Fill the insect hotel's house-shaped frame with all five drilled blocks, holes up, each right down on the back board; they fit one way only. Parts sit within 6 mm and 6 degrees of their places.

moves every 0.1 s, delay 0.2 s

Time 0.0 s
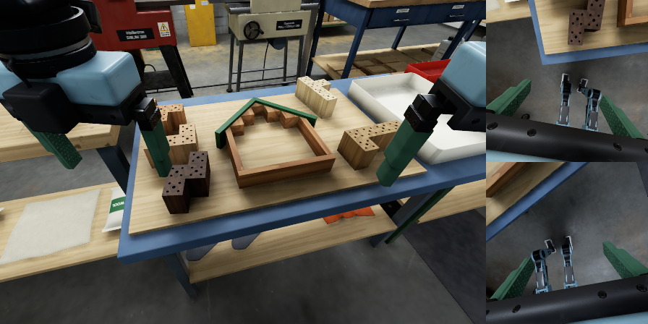C546 R551543286500600500599500489110e619507255 L459548295501600500599499489110e385508279 E506546

hold
B504502503
B514506512
B526512525
B538517536
B548522544
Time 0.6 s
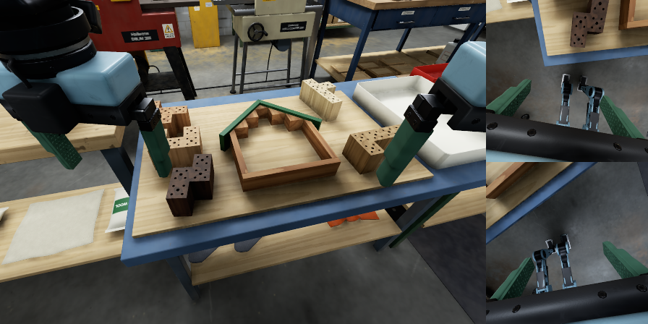C546 R551543286500600501599500489110e620507253 L459548295500600500599500489110e386508279 E506546

B553525548
B554526550
B551524548
B546521543
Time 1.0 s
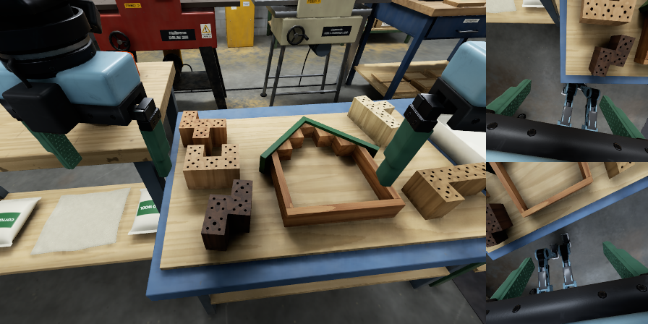C546 R551543286500600500599500489110e621507249 L459548295501600500599499489110e387508277 E506546

B537517535
B526512525
B513506513
hold
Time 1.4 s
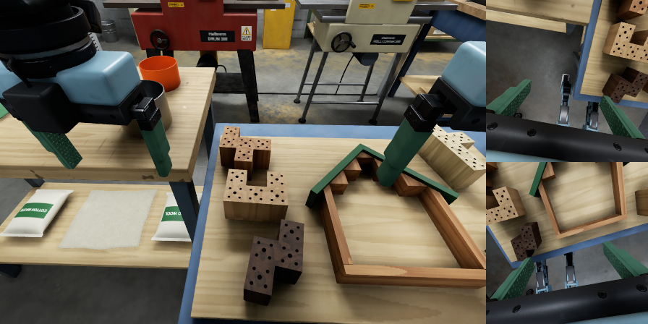C547 R552543285500600500599500489110e621507251 L459548295501600500599499489110e387508277 E506546

hold
hold
hold
hold
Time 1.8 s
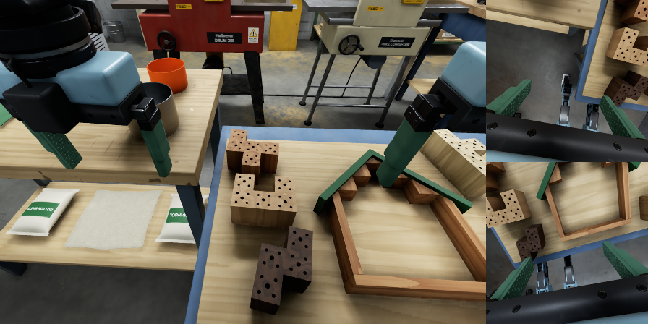C546 R551543286500600500599500489110e619507255 L459548295501600500599499489110e385508279 E506546

hold
hold
E497500
E479502
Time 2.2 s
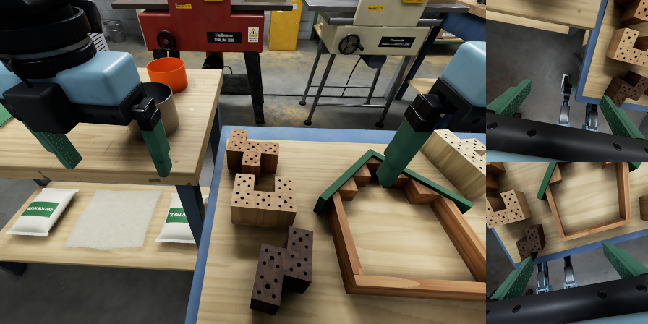C546 R551543286500600500599500489110e619507255 L459548295501600500599499489110e385508279 E506546

E450505
E421508
E409510
E418509
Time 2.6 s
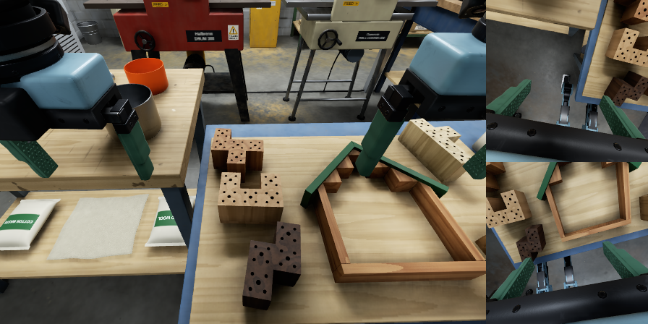C547 R544543292500600500600500501110e615507269 L452548290501600500600499501110e380508265 E500547

E446506
hold
hold
hold
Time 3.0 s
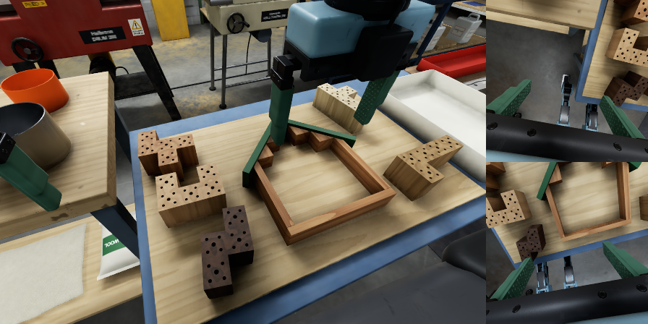C549 R522542304500600500595500533110e596506305 L434547272501600500594499533110e374507226 E481549

hold
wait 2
R488508501500511500460 L487500499
R475517501500523500460 L474500498
R463524502500532500463 L462500498
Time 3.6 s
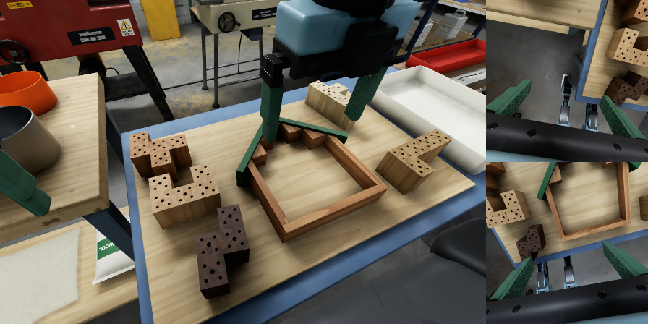C549 R520542304500600500594500534110e595506307 L434547271501600500594499535110e374507223 E480549

R457527502500537500500e462494509 L458500498
R455530502500540500500e458494508 L463501498
R454530502500541500500e456497507 L471501498
R454531503500541501500e454499505 L484500499
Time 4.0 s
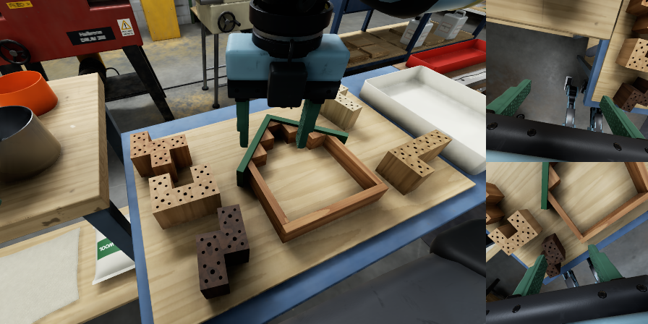C549 R506552305500600500600500490065e582505310 L419547270501600500594499535110e369512214 E480549

R455531503500541501500
R456531503501540501500
R458532502501538500500
R466528502500530500500
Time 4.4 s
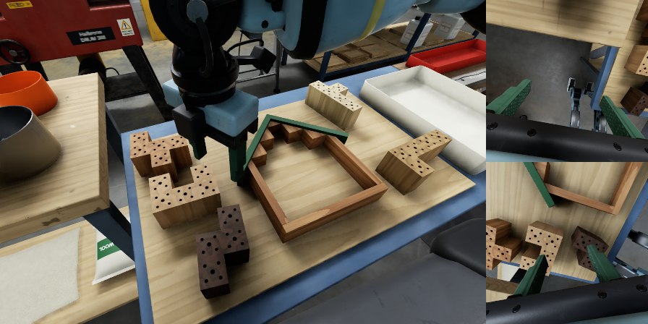C549 R486565306500600499575499434065e562504313 L411547269501600500594499535110e367514210 E480549

R475523501500521501500
R487513501501512501500
hold
hold
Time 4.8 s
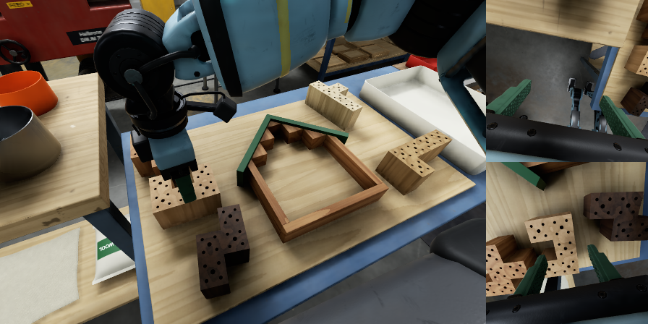C549 R471578306501600500538499408065e546508313 L411547269501600500594499535110e367514210 E480549

hold
R502509501
R503519501500499501500e502507503
R503526501e499509503
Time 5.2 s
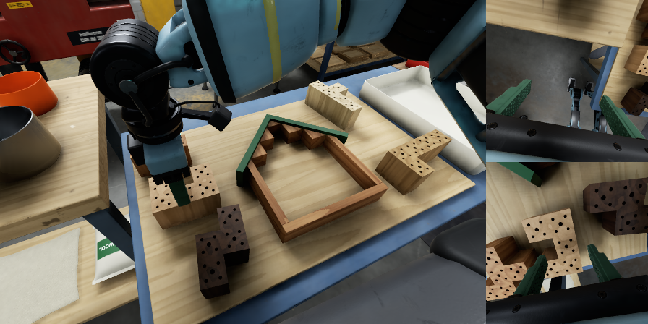C549 R470579307500600500535500406065e545509312 L411547269500600500594499535110e367514210 E480549

R501527501
R500523500
R500516499
R500508500
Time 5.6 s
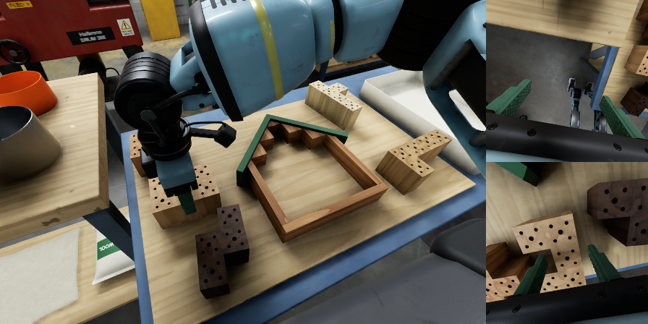C549 R471588307499600500535501407065e545513314 L411547269500600500594499535110e367514210 E480549

hold
R500500500
hold
R500500500500500500460
R500500500500500500460
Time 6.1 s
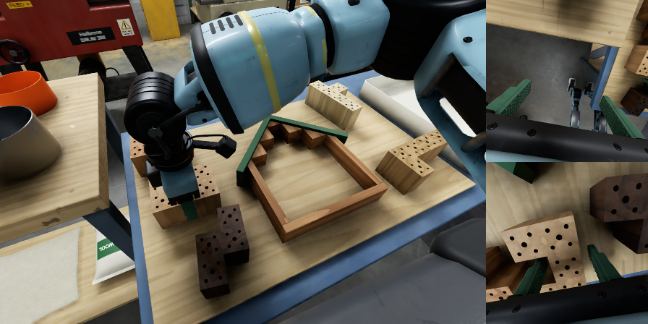C549 R471593307499600500535501407065e544515314 L411547269500600500594499535110e367514210 E480549

R500500500500500500460
R500500500500500500460
R500498500
R500489500
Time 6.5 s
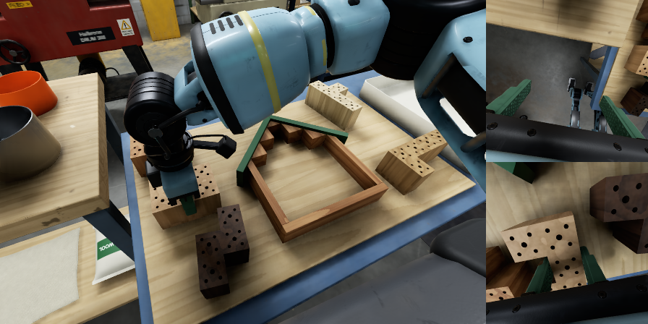C549 R471593307499600500535501406041e544515314 L411547269501600500594499535110e367514210 E480549

R502476501500499500500
R509463503501494500500
R518457506501487500500
R529462511500478500500e534485499
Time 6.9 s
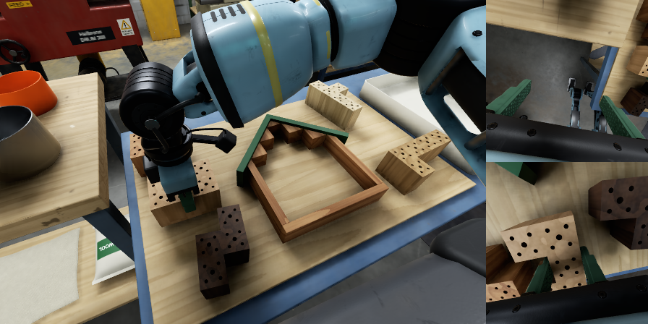C549 R471588307500600500536500407041e545513314 L411547269501600500594499535110e367514210 E480549

R539472515500470500500e543493501
R546482517500465500500e548500501
R549489518500464499500e549506500
R550495518500463499500e549510498
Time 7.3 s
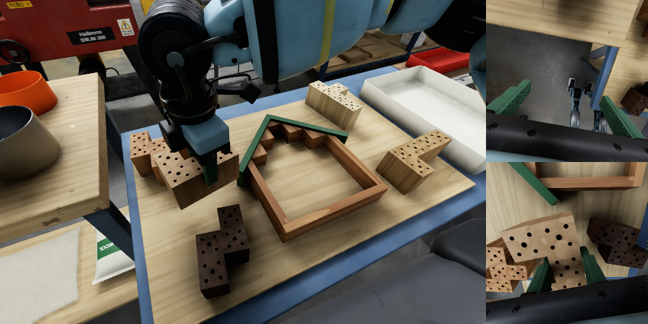C549 R483573312499600501563501423041e560507314 L411547269501600500594499535110e367514210 E480549

R550498518500462500500e550512495
R550499518500463500500e546515493
R550501518500463499500e545515490 L500500500
R548503518500463499500e541514488
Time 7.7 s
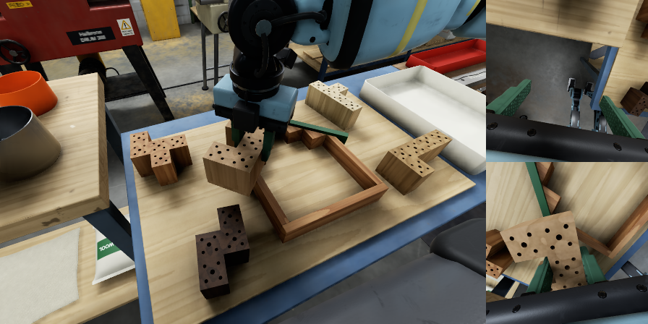C549 R505570319499600500595501469041e582511313 L411547269501600500594499535110e367514210 E480549

R546506517500465500500e538514486
R537510513500472500500
R525512509500481500500
R512508505500490499500
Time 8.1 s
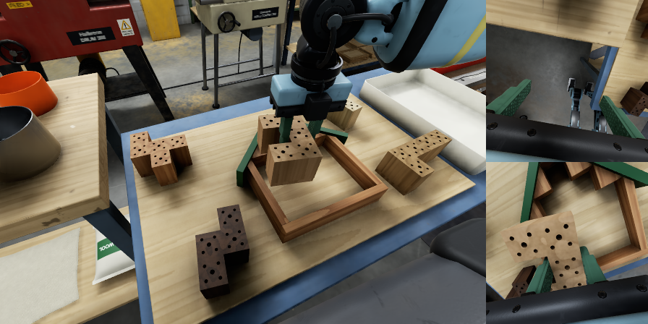C549 R526572327500600500597500523041e601518308 L411547269501600500594499535110e367514210 E480549

hold
hold
hold
R500501500
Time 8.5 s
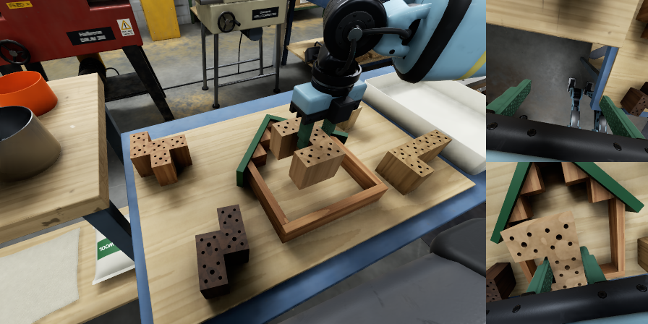C549 R533576330500600500592500540041e606521306 L411547269501600500594499535110e367514210 E480549

R500504500
R500508500
R500511500
R500515500
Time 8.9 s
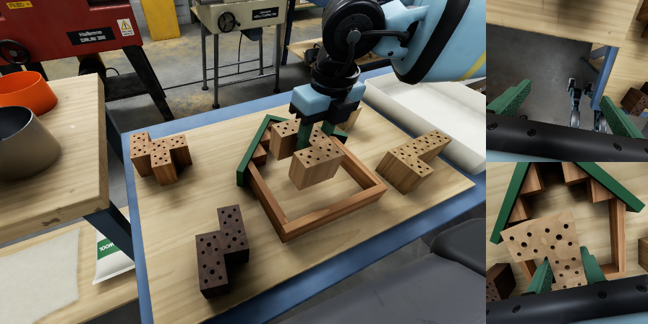C549 R533577330500600500592500540041e606522306 L411547269501600500594499535110e367514210 E480549

R500516500
R500518500
R500518499
R500515500
